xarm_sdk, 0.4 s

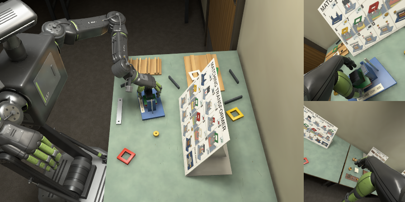R 287 -400 499, 0 0 -100, 100 0 0, 96, tips 15 -12 123, 21 106 124, 4 106 125, -13 107 122, -28 104 102. L 442 202 73, 1 3 -100, -94 -35 -2, 65, tips 15 -7 125, 24 -87 126, 7 -87 126, -10 -41 63, -22 -40 57. Base. Camera 717 -768 1234, -17 62 -77, 98 19 -6
right.set_servo_cartesian([286.7, -400.0, 499.2, -179.9, -0.1, 90.0])
right.set_gripper_position(850)
right.move_thumb(15.0, -12.1, 123.1)
right.move_index(21.1, 105.7, 124.2)
right.move_middle(4.0, 106.3, 125.3)
right.move_ring(-12.5, 106.7, 121.6)
right.move_little(-28.2, 104.4, 102.2)
left.set_servo_cartesian([442.5, 202.1, 72.8, -178.9, 1.3, -69.4])
left.set_gripper_position(575)
left.move_thumb(15.2, -7.0, 124.8)
left.move_index(23.7, -86.9, 125.7)
left.move_middle(6.7, -86.9, 125.7)
left.move_ring(-9.7, -40.8, 63.1)
left.move_little(-21.6, -40.5, 56.7)
base.move(0.0, 0.0, 0.0)

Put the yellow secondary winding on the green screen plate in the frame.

right.set_servo_cartesian([286.6, -400.1, 499.5, -179.9, -0.1, 90.0])
right.move_thumb(14.9, -12.0, 123.1)
right.move_index(21.1, 105.6, 124.3)
left.set_servo_cartesian([444.1, 200.7, 134.4, -178.7, 0.8, -69.4])
left.set_gripper_position(696)
left.move_thumb(15.2, 0.0, 124.8)
left.move_index(23.7, -93.9, 125.7)
left.move_middle(6.7, -93.9, 125.7)
left.move_ring(-9.7, -40.8, 66.3)
left.move_little(-21.7, -39.4, 58.4)
base.move(0.1, 0.1, 0.0)
